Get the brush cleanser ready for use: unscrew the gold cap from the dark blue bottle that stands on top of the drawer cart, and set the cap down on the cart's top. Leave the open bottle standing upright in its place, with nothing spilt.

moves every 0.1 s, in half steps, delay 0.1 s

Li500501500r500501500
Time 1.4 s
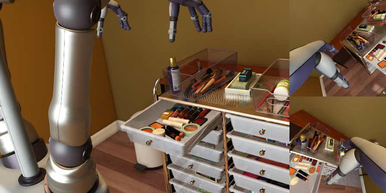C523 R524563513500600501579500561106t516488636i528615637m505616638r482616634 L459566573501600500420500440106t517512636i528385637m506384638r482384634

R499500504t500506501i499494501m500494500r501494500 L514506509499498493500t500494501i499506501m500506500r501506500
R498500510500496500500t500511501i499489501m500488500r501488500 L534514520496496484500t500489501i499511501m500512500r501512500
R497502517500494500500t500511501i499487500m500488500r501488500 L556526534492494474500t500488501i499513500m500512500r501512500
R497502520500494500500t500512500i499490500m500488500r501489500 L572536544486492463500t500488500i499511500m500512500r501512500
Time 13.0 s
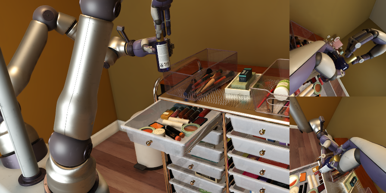C523 R503570551500600500495500600014t527535636i524570639m505560636r487559634 L503583552535500406406501465040t517480637i525423638m505423638r486423634

R497498500500490500500 L504500499500512500500
R497498500499488501500 L501500499500510500500
R497498500499488501500 L501502499501510501500
R496498499501488501500 L501502499500510503500
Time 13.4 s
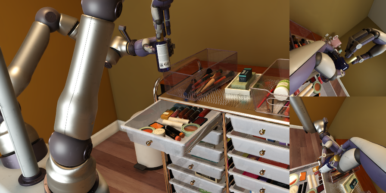C523 R503570552500600500490500599013t528535636i524570639m506559636r487559634 L503583552530500405405501470040t517480637i525424637m506423638r486423634

R497498500501488501500 L503502500499512501500
R497498500499488501500t485544476i496461480m500496498 L504502499500512500500
R497500500499488501500 L504502499500512500500
R496498499500488500500 L501500499499510501500
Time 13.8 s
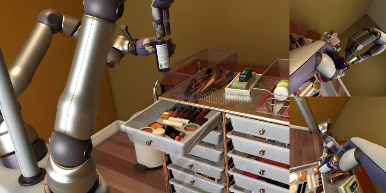C523 R503570552499600500485500599013t529535636i524570639m506559636r487559634 L503583552525500403403501475040t517481637i525424637m505424637r486423634

R496498499500488500500 L501502499500510503500
R496498499500488500500 L503500500501512501500
R497498500499488501500 L503502500500512500500
R497498500499488501500 L503502500499510501500
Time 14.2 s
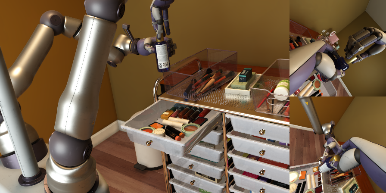C523 R503570552500600500479500598013t528535636i524570639m506560637r487559634 L503583551519501402402501481040t517480637i525424637m505423638r486423634

R497500500500488500500 L503502500499510501500
R500500500500490500500t495544477i496463481m500486493 L501500499500510500500
R503498497497492500500t506541480i497466483m500480491 L500498500500508500500
Rt516538483i497471484m500479490 Li497533488m500520492r500508498
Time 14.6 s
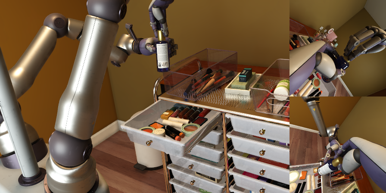C523 R502570552499600501472499596012t498538632i524563637m505570640r487559634 L504583551514500401401500486040t519478637i525421638m505422639r486424634

Rt522537485i498475486
Rt525538484
R509498497499500496500t527539484m500480491
Rt528540483 Lt502447475i497534488
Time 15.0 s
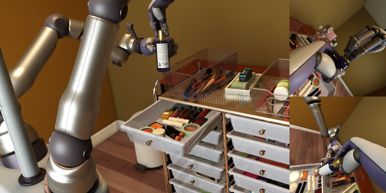C523 R502570552498600500470499596008t493538631i523559636m506568639r487559634 L504583551512500401401500488040t520478637i525420638m505421639r486424634

Rt529541482i498475486
R507498496497498497500t530542481 L499500504501502499500
R506498497497486497500 L501500504501510499500
R506500497499474496500t531543479m500480490 L501500504500520500500
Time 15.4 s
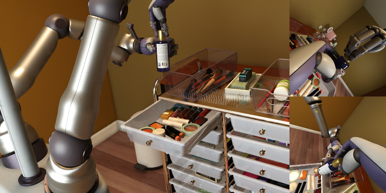C523 R502570552498600500469499595010t496537633i523560636m505567639r487559634 L504583551511500401401500489040t519478637i525420638m506421639r486424634

R504500499500468497500 L503500503500526500500
R503500497499466499500t529545477i498471483 L504500501499526499500
R501500499497466500500 L506500503499526499500t501447475
R500500500497468500500t525546476m500481491 L504498501500524500500
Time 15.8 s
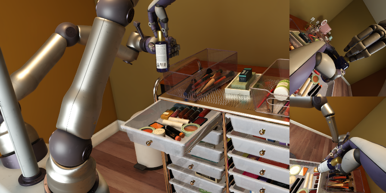C523 R503570552499600500446499584016t508534636i524566638m505567639r487559634 L504583551491500400400501509040t518478637i525421638m506422639r486424634

R500500500497480500500 L504500501500514500500
R499500499500492500500t516547475i497464481m500484492
L501498501i498531489r500507498
Rt505546476i497461480m500490494
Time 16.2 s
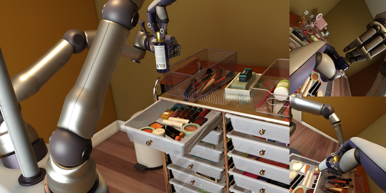C523 R503570552500600500436500576015t525533636i524570639m506561637r487559634 L504584551482501402402501518040t516479637i525423638m506422639r486423633

R500498500500500500500t501545477
hold
hold
Rt499545477m500492495
